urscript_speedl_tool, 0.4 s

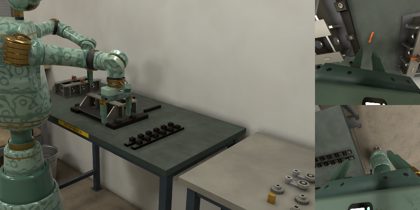R -143 461 1221, 0 100 0, -68 0 -73, 110. L -379 517 1936, 1 100 0, -41 0 91, 27. Base. Camera 650, 1 32 95, 100 -3 0

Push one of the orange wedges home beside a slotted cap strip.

speedl(in_tool([0.000, 0.000, 0.000, 0.00, 0.00, 0.00]), a=5) # right
rq_move(0) # right
speedl(in_tool([0.007, 0.018, 0.152, 0.01, 0.00, 0.29]), a=5) # left
rq_move(193) # left
set_base([0.000, 0.000, 0.000])
